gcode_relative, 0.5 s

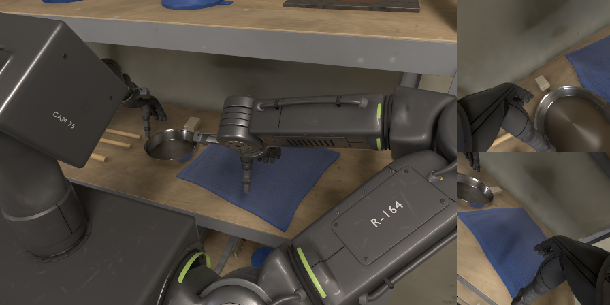R 395 -116 124, 0 0 -100, 100 0 0, 81, tips 13 -10 103, 18 89 104, 3 90 105, -11 90 102, -24 88 86. L 542 222 84, -3 -18 -98, -99 -12 6, 81, tips 13 10 103, 18 -89 104, 3 -89 105, -11 -90 102, -24 -88 86. Camera -87 -274 558, 73 32 -60, 37 -93 -5

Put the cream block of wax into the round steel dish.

T1 G91 G1 X-0.2 Y-0.4 Z0.0
T2 G91 G1 X12.3 Y-5.7 Z11.8 A6.5 B-1.1 C-1.2 S80.6
